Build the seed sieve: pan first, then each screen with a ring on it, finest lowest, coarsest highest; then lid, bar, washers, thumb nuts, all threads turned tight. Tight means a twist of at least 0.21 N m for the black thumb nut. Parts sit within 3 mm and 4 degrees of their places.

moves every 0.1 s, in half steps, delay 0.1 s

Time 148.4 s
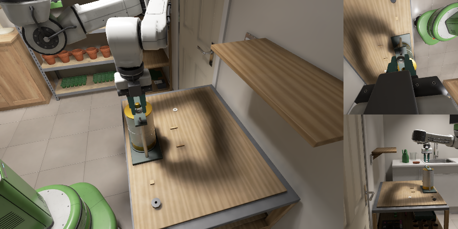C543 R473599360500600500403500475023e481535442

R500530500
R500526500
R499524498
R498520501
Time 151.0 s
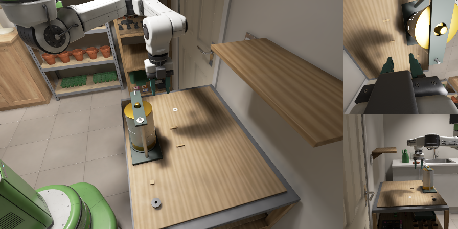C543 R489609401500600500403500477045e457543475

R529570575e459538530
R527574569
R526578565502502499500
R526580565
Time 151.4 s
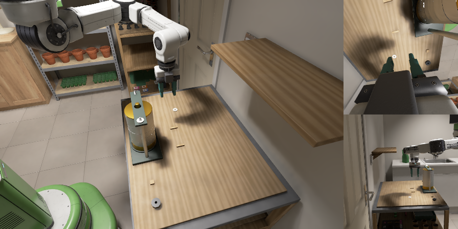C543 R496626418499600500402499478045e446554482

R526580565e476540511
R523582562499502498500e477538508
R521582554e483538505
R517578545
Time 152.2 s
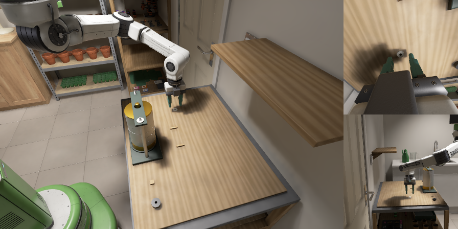C543 R502655436500600500402500479045e440569483

hold
hold
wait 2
R502512499
R502526499
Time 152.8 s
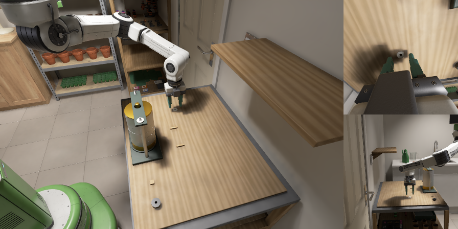C543 R502655436500600500402500479045e440569483

R500530500
R498526501
R498520501
R500514500
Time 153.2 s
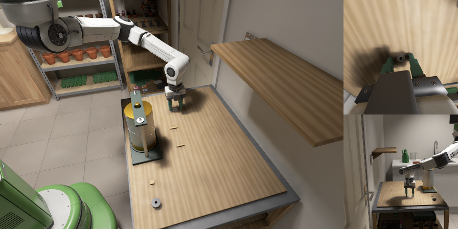C543 R503661436500600500402500479045e440573482

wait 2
R499500498500500500460
R499500498500500500460
R500500500500500500460
R500498500
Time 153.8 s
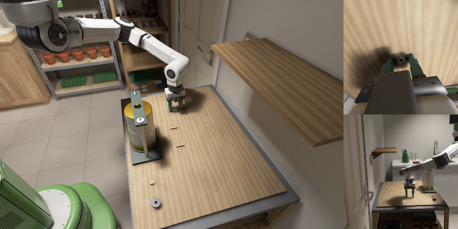C543 R503663436500600500402500479045e441574482

hold
R500498500500500500460
hold
R500500500
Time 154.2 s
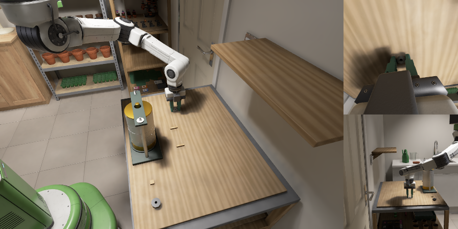C543 R503663436500600500402500479023e441574482

hold
hold
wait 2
R499474498e505480503
R497444497e501460510
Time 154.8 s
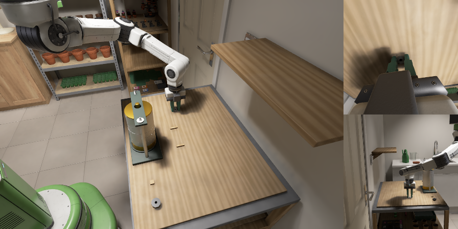C543 R503662436500600500402500479022e441574482

R495418491
R489406482
R484398473500498500500
R480398464e505440505
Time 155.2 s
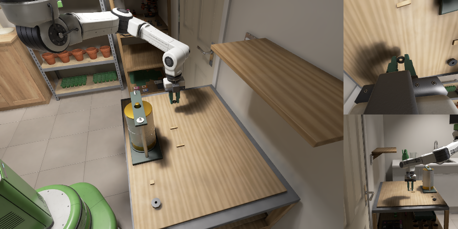C543 R501645433501600500402501479022e440565484

R471404456501498502500
R463408450501498502500
R452414447
R444420447500498500500e503450497
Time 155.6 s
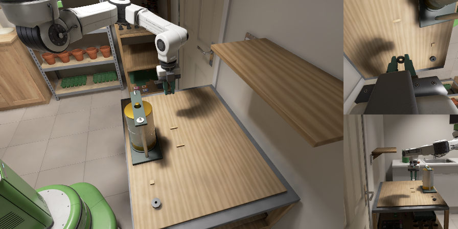C543 R495625424500600500403501478022e441553485

R437426445e503452497
R433430444499498502500e507458494
R431434444499498502500e510462491
R429438445e513460488
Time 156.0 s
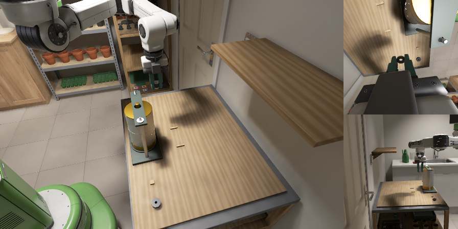C543 R481609412500600500403500476022e442543485

R429442447500498500500e515460487
R435448452e518458483
R445466459
R458486468499498502500
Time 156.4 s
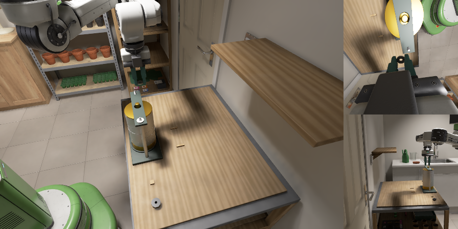C543 R467598402501600501403501475022e445534482

R476496482
hold
hold
hold
R502516499
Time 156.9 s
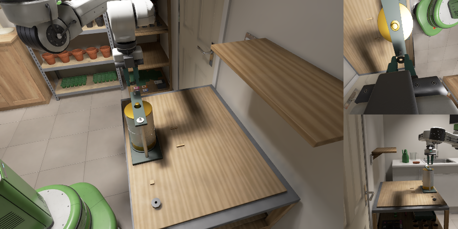C543 R463597399500600500403500474022e448533480

R502530499
R501534498
R499530498
R500526500
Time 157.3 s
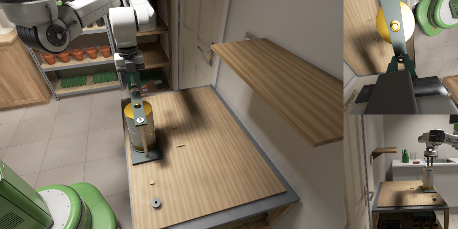C543 R463602399499600500403500474022e449536479

R500522500
R500520500
R500518500500500500516e503504497
R500510500
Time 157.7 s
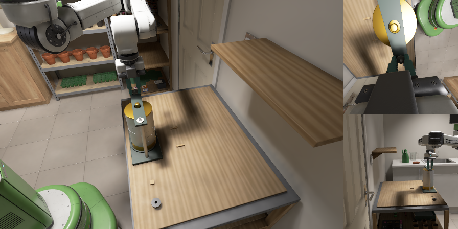C543 R463607398500600500403500474022e450539479

hold
hold
hold
hold
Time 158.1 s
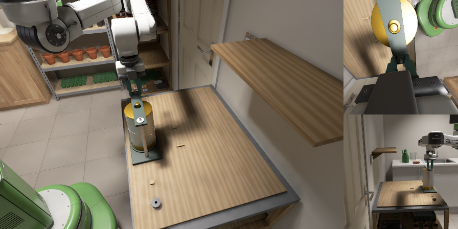C543 R463608399500600500403500474030e450539479

hold
hold
R502476506500496500512
R504458513499490498500
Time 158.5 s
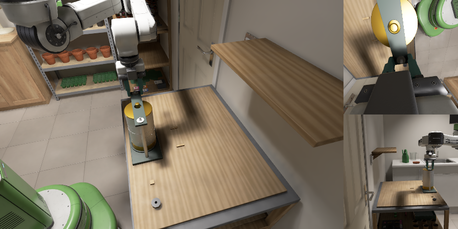C543 R463606399500600500404500473047e449538480

R510466528499478498500
R514490542500466500500
R515502546501460502500
R512506542500460500500
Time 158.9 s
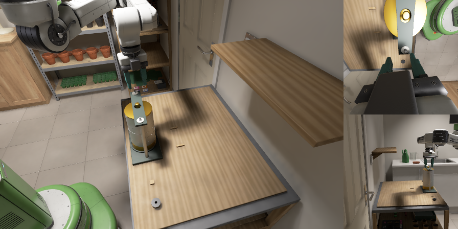C543 R465602405500600500410500457050e442536483

R511510540500462500500e459500518
R511514539500462500500e461500517
R510518537500460500500
R507522533500460500500
